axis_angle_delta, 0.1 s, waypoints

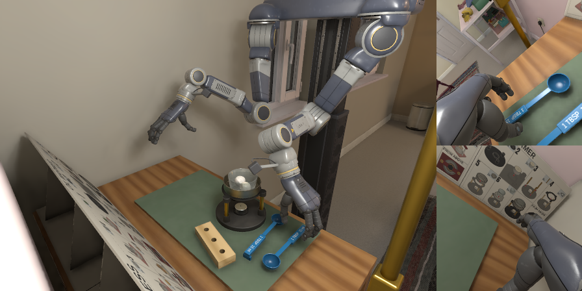R 502 -260 1008, 0 0 -100, 100 -5 0, 96, tips 15 -37 106, 21 130 107, 4 130 108, -13 131 104, -31 124 85. L 469 229 890, 1 -5 -100, -7 -100 5, 53, tips 15 -14 125, 24 -81 126, 6 -81 125, -10 -40 65, -22 -39 58. Base. Camera 971 484 1364, -62 -67 -41, -73 68 -2

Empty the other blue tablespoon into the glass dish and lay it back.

right rotation: 0.36 -0.04 -0.93 0.7; thumb: 0.0 0.0 0.0; middle: 0.0 0.0 0.0; ring: 0.0 0.0 0.0; little: 0.0 0.1 -0.2
left position: 0.1 0.1 1.1; rotation: 0.01 -0.05 -1.00 9.5; gripper: 5.9; thumb: 0.0 0.4 -0.1; index: 0.0 -0.3 0.0; middle: 0.0 -0.2 0.0; ring: 0.0 0.0 0.1; little: 0.0 0.0 0.1
base: 0.0 0.0 0.0
